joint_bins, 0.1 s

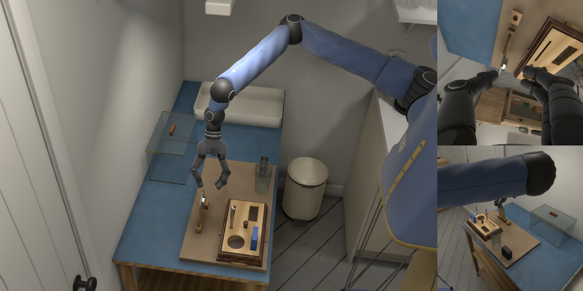R joints 98 36 -106 99 -54 16 -41, 794 -38 228, -2 44 -90, -95 -29 -12, 46, tips 0 -35 176, 15 33 178, -15 33 178. Torso joints 807. Base. Camera 577 1145 1463, 12 -75 -66, -99 -17 2

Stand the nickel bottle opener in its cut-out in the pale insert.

124 130 131 127 130 125 139 77 128 128 128 128 128 128 128 128 128 128 128 128 128
